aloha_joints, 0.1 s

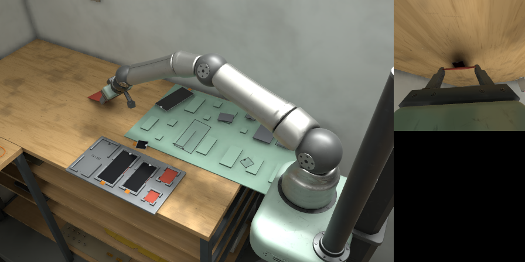R joints 18 74 26 48 -55 27 -140, 877 -139 63, 62 -18 -76, 28 96 0, 73. Torso joints 590. Base. Camera -19 728 990, 36 -63 -69, -87 -49 -1
[0.312, 1.284, 0.448, 0.832, -0.965, 0.477, -2.441, 0.66, 0.590, 0.000, 0.000, 0.000]

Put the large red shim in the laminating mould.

[0.330, 1.230, 0.441, 0.927, -0.961, 0.473, -2.416, 0.57, 0.590, 0.000, 0.000, 0.000]
